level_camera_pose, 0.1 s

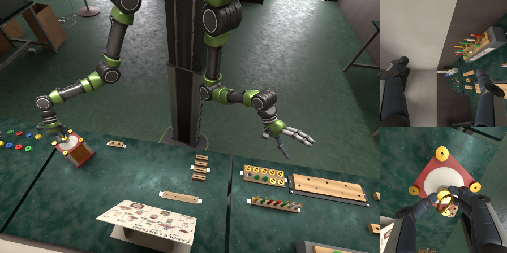R -688 961 589, 0 100 0, -20 0 98, 19, tips 0 -18 145, 12 17 146, -12 18 147. L 438 664 371, 60 14 -79, -8 99 12, 126, tips 0 75 145, 12 -74 147, -12 -74 147. Base. Camera 1176, 2 81 58, 100 -3 0
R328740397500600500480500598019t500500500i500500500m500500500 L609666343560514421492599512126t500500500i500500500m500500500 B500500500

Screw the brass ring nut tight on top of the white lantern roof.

R328740397500600500479500598022t500498500i500503500m500503500
